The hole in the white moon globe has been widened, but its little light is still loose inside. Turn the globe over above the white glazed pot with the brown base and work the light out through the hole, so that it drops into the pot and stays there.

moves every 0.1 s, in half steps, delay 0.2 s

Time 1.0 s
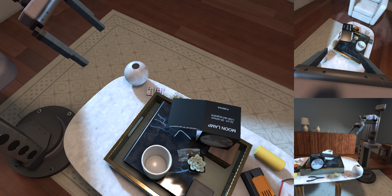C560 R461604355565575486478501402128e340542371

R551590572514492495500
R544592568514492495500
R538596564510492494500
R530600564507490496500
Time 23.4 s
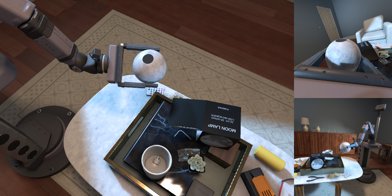C560 R508642367600509497494540408120e399571370

R465584584484482504500
R466590572493486504500
R470594558498488501500
R474594549499490502500
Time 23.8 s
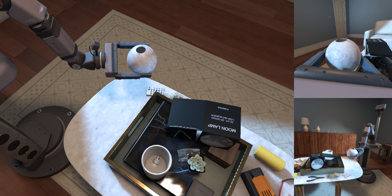C560 R502656385599513508505522403120e403578378

R479596538499492502500
R484590527500494500500
R489582518
R493568511
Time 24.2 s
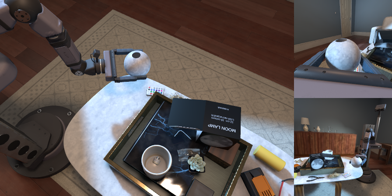C560 R495679398598515516513519403120e410594384

R496554505
R498542501
R498532499
R500522500
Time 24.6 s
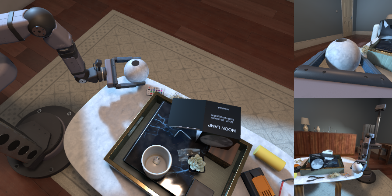C560 R494695401597515518515520403120e412610386

R500514500499498502500
R500508500
hold
hold
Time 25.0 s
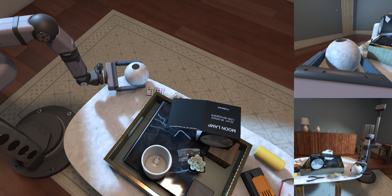C560 R494700401597515518515519403120e413614386

hold
R500500500500502500510
hold
hold
